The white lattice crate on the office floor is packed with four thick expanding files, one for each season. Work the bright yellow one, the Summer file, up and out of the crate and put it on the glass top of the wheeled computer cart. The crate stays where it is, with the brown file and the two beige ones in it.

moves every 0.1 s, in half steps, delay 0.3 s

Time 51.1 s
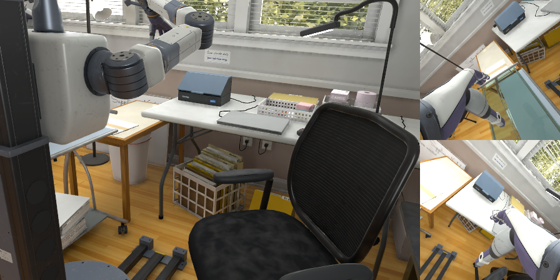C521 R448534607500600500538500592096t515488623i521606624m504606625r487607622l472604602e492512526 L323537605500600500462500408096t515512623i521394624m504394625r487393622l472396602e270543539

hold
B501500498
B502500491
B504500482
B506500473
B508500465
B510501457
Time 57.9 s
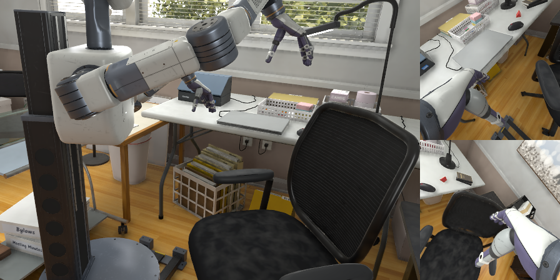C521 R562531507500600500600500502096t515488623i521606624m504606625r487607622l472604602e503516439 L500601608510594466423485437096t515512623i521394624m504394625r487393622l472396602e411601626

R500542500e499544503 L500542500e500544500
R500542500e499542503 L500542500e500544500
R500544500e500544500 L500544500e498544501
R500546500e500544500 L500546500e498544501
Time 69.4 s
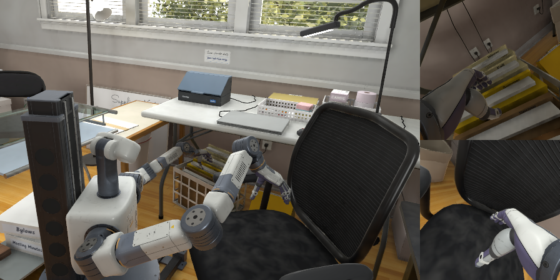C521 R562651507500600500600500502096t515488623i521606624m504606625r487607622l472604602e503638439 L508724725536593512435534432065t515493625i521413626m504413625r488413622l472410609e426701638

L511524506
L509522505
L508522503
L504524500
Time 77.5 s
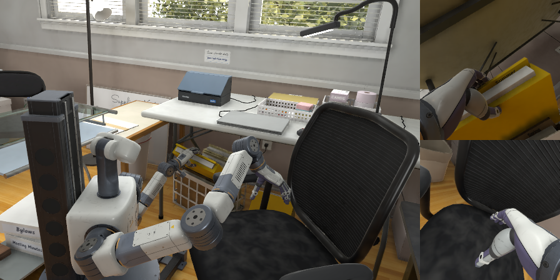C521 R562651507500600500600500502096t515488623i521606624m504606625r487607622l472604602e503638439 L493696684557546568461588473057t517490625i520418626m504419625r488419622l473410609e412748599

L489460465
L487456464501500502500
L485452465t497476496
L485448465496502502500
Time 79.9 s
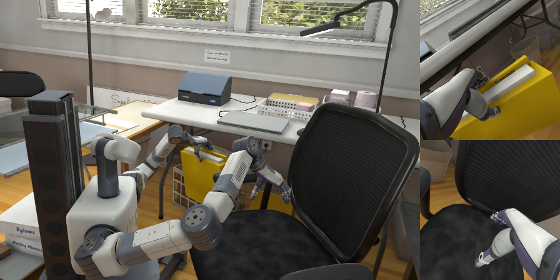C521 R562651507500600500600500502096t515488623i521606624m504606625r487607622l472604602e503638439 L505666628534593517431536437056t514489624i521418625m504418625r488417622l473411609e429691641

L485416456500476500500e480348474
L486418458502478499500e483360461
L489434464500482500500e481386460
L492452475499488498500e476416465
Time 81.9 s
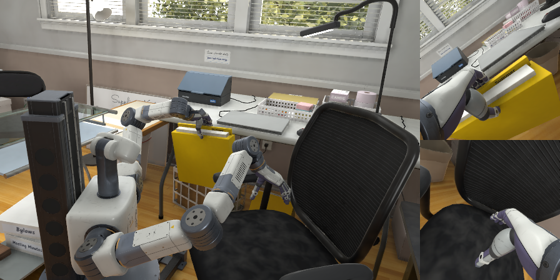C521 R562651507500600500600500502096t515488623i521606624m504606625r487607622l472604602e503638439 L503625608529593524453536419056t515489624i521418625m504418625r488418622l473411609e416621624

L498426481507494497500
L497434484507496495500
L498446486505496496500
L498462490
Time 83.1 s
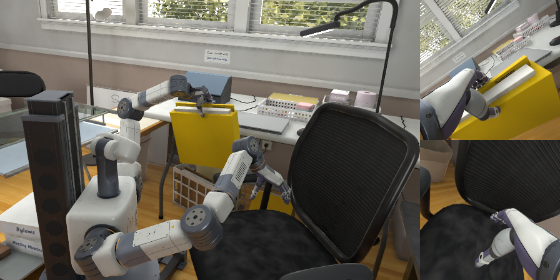C521 R562651507500600500600500502096t515488623i521606624m504606625r487607622l472604602e503638439 L502598602531590532460542419056t515489624i521418625m504418625r488418622l473411609e416605608

R500480500e500480500 L499478498e500480500
R499468498e499468498 L498466501e500468500
R499460498e499460498 L497458499e500460500
R500452500e500454500 L497450499e501454497
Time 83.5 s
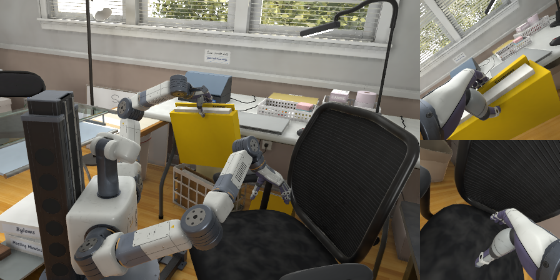C521 R562651507500600500600500502096t515488623i521606624m504606625r487607622l472604602e503638439 L502598602531590532460543419056t516488624i521418625m504418625r488418622l473411609e417605608

R500444500e498448505 L499440498502500499500e502448495
R500444500e499448503 L500442500t500478497m501506499e502448495
R499446498e498448501 L500444500e500448496
R498452501e500452500 L499450498e499452498
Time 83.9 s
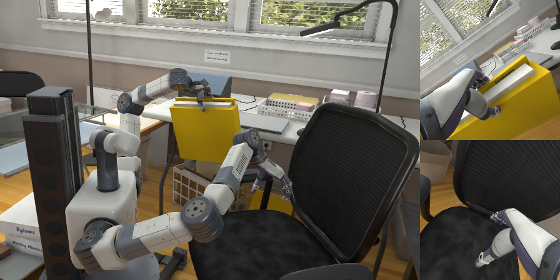C521 R562644507500600500600500502096t515488623i521606624m504606625r487607622l472604602e502630439 L502591602531590532460543419056t516488624i521418625m504418626r488418622l473411609e417598608

R498452501e500454500 L499450498e499452498
R500452500e500454500 L499448498e501452497
R500456500e500456500 L497452499e500454500
R500454500e500454500 L497450499e499454498
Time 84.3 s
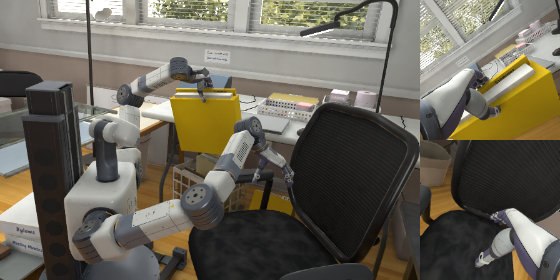C521 R562633507500600500600500502096t515488623i521606624m504606625r487607622l472604602e502620440 L502580602531590532460543419056t516488624i521418625m504418626r488418622l473411609e417588607

R498454501e500454500 L497452499t499478497e500454500
R499454498e500454500 L500452500e500452500
R499454498e500454500 L500452500e500452500
R500456500e501456497 L500454500e500452500
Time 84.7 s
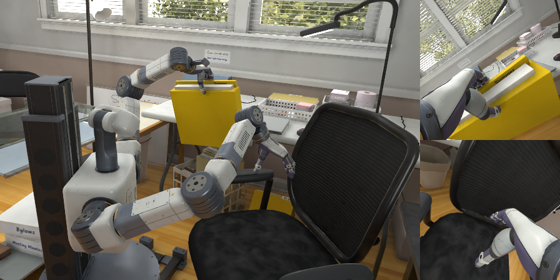C521 R562624507500600500600500502096t515488623i521606624m504606625r487607622l472604602e502612440 L502571602531589532460543419056t516488624i521418625m505418626r488418622l473411609e417579607

R500454500e500454500 L499450498e499452498
R500452500e500452500 L499450498e501452497
R499452498e500452500 L499450498e501452497
R500452500e500452500 L499450498e499452498
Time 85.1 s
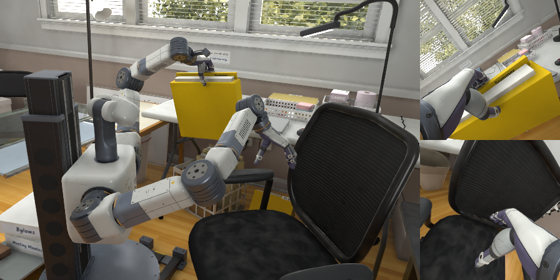C521 R562615507500600500600500502096t515488623i521606624m504606625r487607622l472604602e502603440 L502562602531589532460543419056t515489624i521418625m505418626r488418622l473411609e417570607

R500454500e500454500 L497452499e500452500
R500454500e500454500 L497452499e499452498
R499454498e500454500 L500452500e500454500
R499454498e500454500 L500450500e501452497
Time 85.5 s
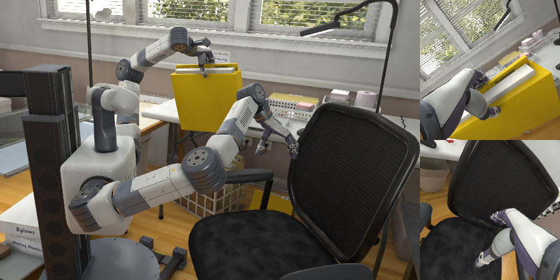C521 R562606507500600500600500502096t515488623i521606624m504606625r487607622l472604602e502593440 L502553602531589532460543419056t515489624i521418625m505418626r488418622l473411609e417561607

R499454498e500456500 L499452498e501454497
R500456500e500456500 L499452498e499454498
R498462501e501458497 L497458499e499456503
R500470500e504464494 L497466499e498460505
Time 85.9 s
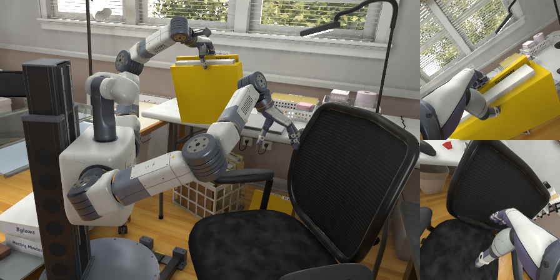C521 R562597507500600500600500502096t515488623i521606624m504606625r487607622l472604602e502585440 L502545602531589532460543419056t515489624i521418625m505418626r488418622l473411609e417552607

R499480498e502476495 L497478499e498474505
hold
R500498500
hold
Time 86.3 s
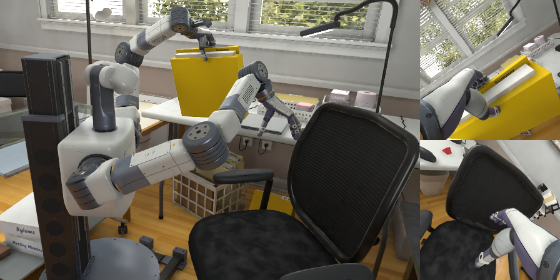C521 R562590507500600500600500502096t515488623i521606624m504606625r487607622l472604602e502577439 L502537602531589532460543419056t515489624i521418625m505418626r488418622l473411609e417544608

hold
L499496498
hold
B500500503
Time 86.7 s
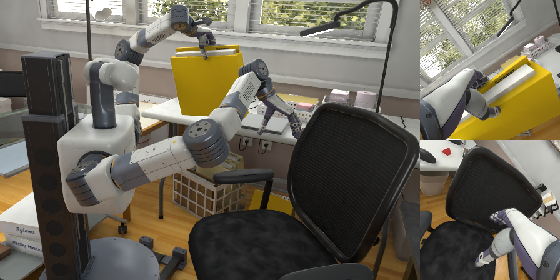C521 R562589507500600500600500502096t515488623i521606624m504606625r487607622l472604602e503575439 L502536602531589532460543419056t515489624i521418625m505418626r488418622l473411609e417543608

B500499509
B500498517
B499498527
B498498536
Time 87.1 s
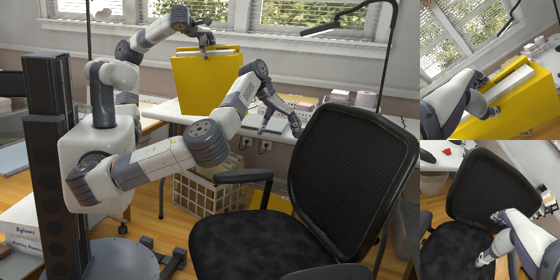C521 R562589507500600500600500502096t515488623i521606624m504606625r487607622l472604602e503575440 L502536602531589533460543419056t515489624i521418625m505418626r488418622l473411609e416543608

B498497545
B498495552
B498495559
L499496498t499478497i501509500m500506499r500504499 B497495565
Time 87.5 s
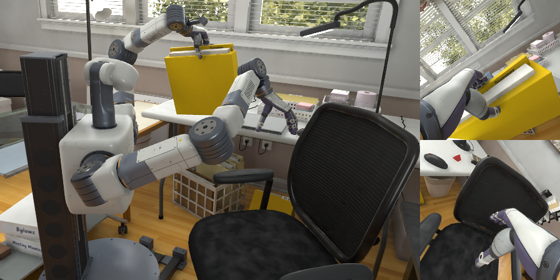C521 R561589518500600500600500509096t515488623i521606624m504606625r487607622l472604602e506575446 L494536608528589535466543416056t515489624i521418625m505418626r488418622l473411609e408543608

B496495571
B495494576
B495494580
B495494582
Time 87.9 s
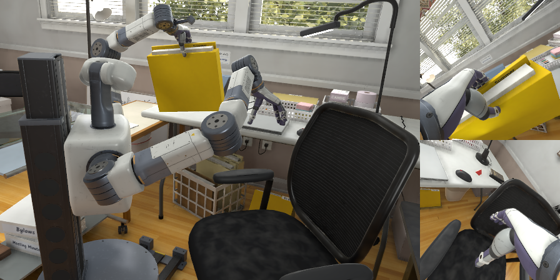C521 R556589541500600500597500526096t515488623i521606624m504606625r487607622l472604602e514575461 L474536619522589539480543412056t515489624i521418625m505418626r488418622l473411609e390543605

B494495585
B494495585
B494495584
B493496583
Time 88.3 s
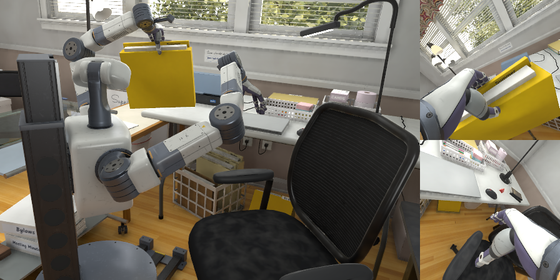C521 R540589571500600500588500547096t515488623i521606624m504606625r487607622l472604602e518575484 L443536628513589543501543410056t514489624i522418626m504418626r488418621l473411609e365543595

B493496582
Lt501477497r500503500 B493497578
B493498574
B494498570
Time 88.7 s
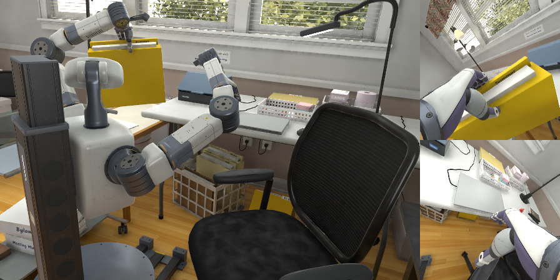C521 R516589599500600499574500567096t515488623i521606624m504606625r487607622l472604602e516575509 L408536631502589545523543413056t514489624i522418626m504418626r488418621l473411609e340543579

B495498564
B495499557
B495499549
B496499541
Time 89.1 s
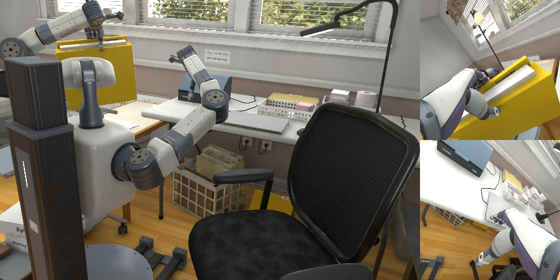C521 R489589619500600499557500582096t515488623i521606624m504606625r487607622l472604602e508575530 L376536626492589544542543420056t515489624i522418626m504418626r488418622l473411609e321543560

B497500533
B498500525
B499500515
hold
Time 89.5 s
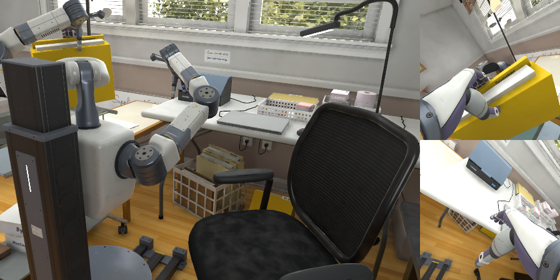C521 R468589628500600500545500590096t515488623i521606624m504606625r487607622l472604602e501575544 L356536618486589542553543427056t515489624i522418626m504418626r488418622l473411609e311543545

hold
hold
Lt502478497
hold
